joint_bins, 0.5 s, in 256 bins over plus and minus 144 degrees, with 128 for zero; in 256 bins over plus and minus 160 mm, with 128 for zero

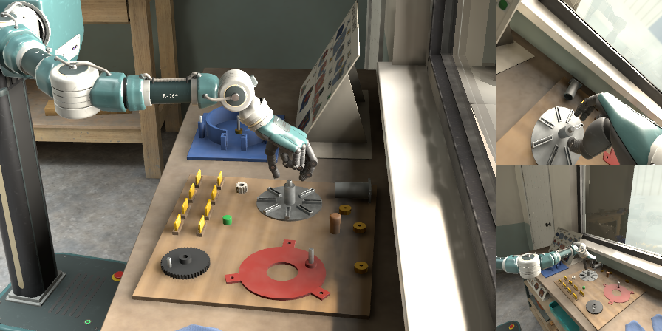R joints 86 39 -86 56 82 -52 9, 753 -261 87, 1 1 -100, 99 17 1, 40, tips 15 19 125, 24 75 125, 6 74 125, -10 40 66, -21 39 59. Torso joints 602. Base. Camera 1097 -1705 906, -25 84 -47, 96 27 -3

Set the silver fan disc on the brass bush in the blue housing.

125 127 128 127 126 130 129 103 128 129 128 128 127 128 128 127 128 128 128 128 128 128 128 128 128 128 128
